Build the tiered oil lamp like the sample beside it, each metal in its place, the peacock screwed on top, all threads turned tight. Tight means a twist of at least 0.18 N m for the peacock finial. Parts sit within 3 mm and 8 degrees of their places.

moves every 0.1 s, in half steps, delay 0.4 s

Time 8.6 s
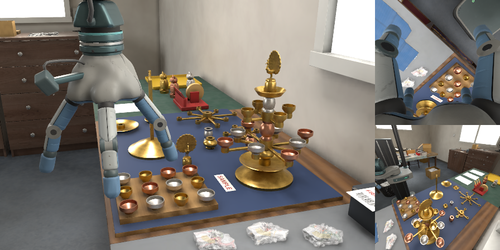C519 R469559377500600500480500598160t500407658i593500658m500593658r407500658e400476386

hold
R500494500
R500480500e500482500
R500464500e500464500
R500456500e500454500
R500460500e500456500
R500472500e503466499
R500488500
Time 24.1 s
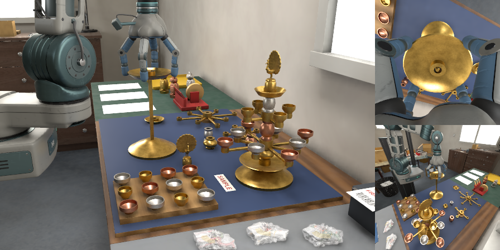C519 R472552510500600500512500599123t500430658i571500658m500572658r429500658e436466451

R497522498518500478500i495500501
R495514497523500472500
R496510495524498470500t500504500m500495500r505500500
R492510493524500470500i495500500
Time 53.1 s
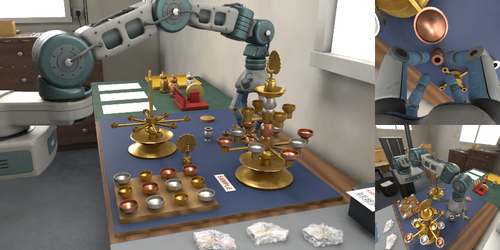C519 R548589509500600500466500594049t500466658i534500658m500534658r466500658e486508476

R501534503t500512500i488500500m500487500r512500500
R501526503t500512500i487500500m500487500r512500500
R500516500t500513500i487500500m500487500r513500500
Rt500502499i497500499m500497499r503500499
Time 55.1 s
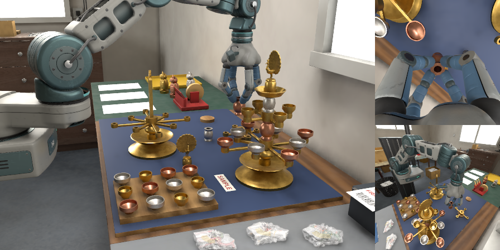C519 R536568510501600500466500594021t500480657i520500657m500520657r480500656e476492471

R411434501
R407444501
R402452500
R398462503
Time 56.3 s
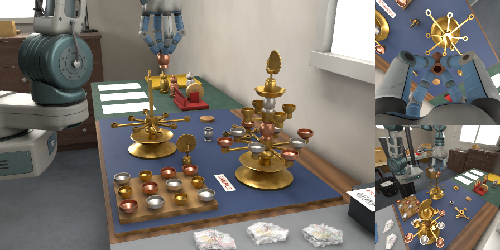C519 R480534510501600500466500594021t500480657i520500657m500520657r480500656e439467450

R500498500
hold
R500500500
R500512500498500503500
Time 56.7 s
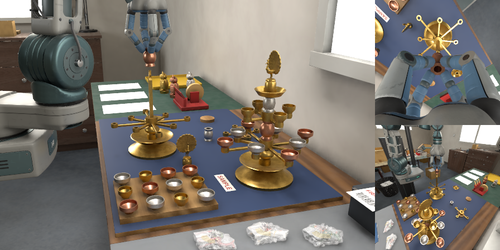C519 R472533510501600500466500594021t500480657i520500657m500520657r480500656e436466448

R500524500497500505500
R502532501
R500536500
R500536500
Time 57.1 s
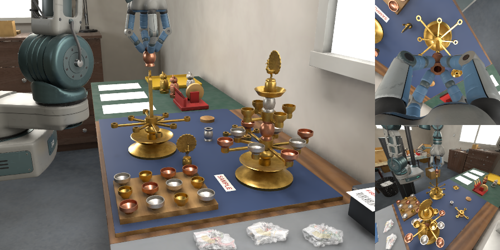C519 R472533510500600500466500594021t500480657i520500657m500520657r480500656e436466448

R500538500
R500552500e509508501
R498564499
R499572497
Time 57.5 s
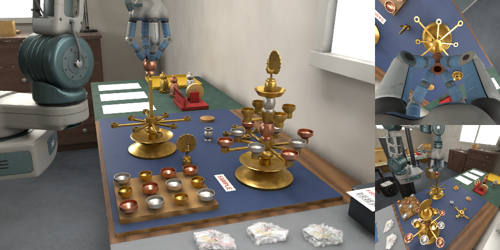C519 R472540511498600499466501594021t500480657i520500657m500520657r480500656e438467450

R500574500
R500572500i486500493m501485493r511500495
R501564498
R500552500
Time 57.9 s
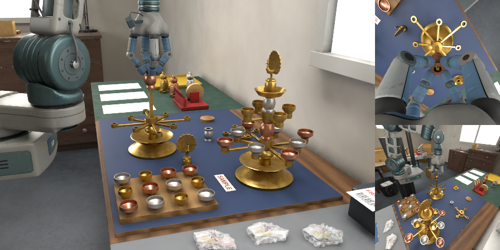C519 R472551511498600498466501594021t500480657i520500657m500520657r480500656e439468451

R500538500
R498520499
hold
R500498500
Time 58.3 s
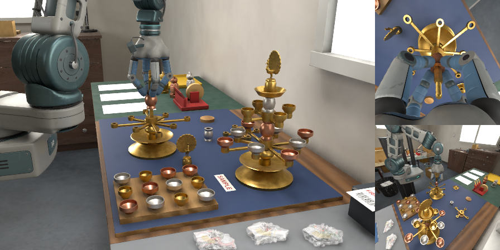C519 R472567511498600499466501594021t500480657i520500657m500520657r480500657e442470455

hold
hold
R500500500t500504498i493500496m501493496r506500497
Rt500501500i501500500m500499500r501500500
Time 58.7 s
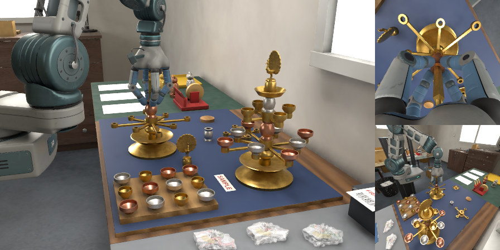C519 R472572511498600499466501594021t500480657i520500657m500520657r480500657e443471457

Rt500498500i502500500m500502500r498500500
Rt500496500i504500500m500504500r496500500
Rt500490500i509500500m500510500r490500500
Rt500490500r490500500
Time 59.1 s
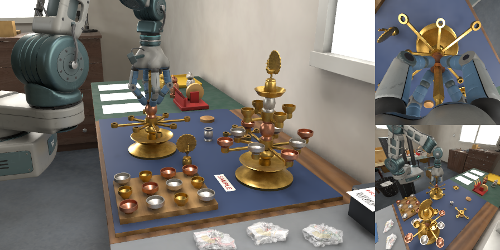C519 R472572511498600499466500594021t500480657i520500657m500520657r480500657e443471457

Rt500494500
hold
R500488500
R500466500
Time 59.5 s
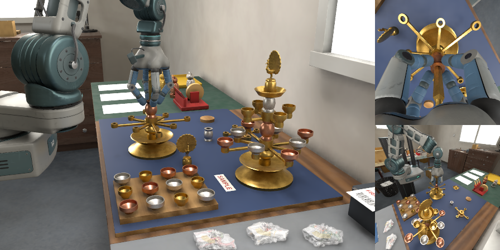C519 R472572511498600499466500594031t500475657i525500657m500525657r476500657e443471457

R500440500r500500501
R500416500
R500402500
R501402498
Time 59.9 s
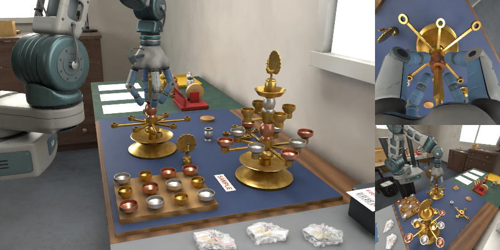C519 R472571511498600499466501594043t500469657i531500657m500531658r469500657e443471457

R504414486500504500500t500495501i504500500m500504500r496500500
R510434467500512500500
R517458447500520500500
R522482434497526501500t500499500i502500500
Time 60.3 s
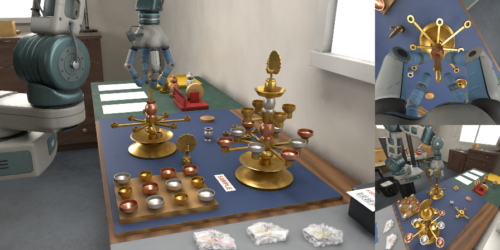C519 R472555511498600499466500594043t500469657i531500657m500531658r468500658e440468451

R522510427497528501500
R521542424500530500500
R519562425501532498500
R519570425498534499500
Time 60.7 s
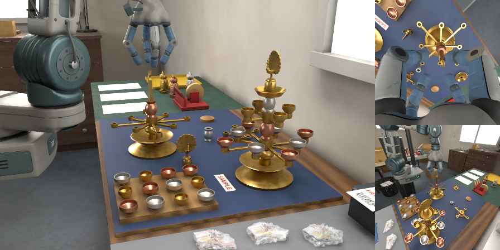C519 R474541504499600500474500597051t500465658i535500657m500535658r465500658e436467444

R518574427498534499500
R518574427500534500500
R517574424501534498500
R516574426499534497500
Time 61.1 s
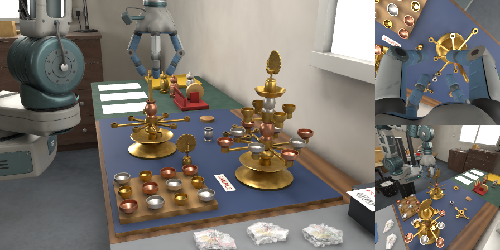C519 R479548489498600500496500600052t500464658i536500657m500535658r464500658e434466436

R517576431499532497500
R516582437498530499500
R512586449500528500500e540518503
R509588466501522498500
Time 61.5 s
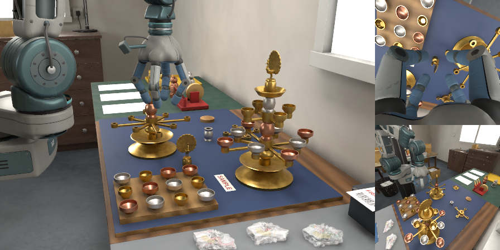C519 R483564473498600500521500598052t500464658i536500657m500535658r464500658e434466432

R504576481499516497500
R501558494498510499500
R501536498500506500500
hold
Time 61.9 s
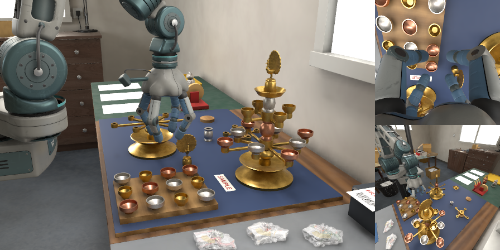C519 R486581460499600500542501591052t500464658i536500657m500535658r464500658e440469432

hold
hold
R499500502
R500504500
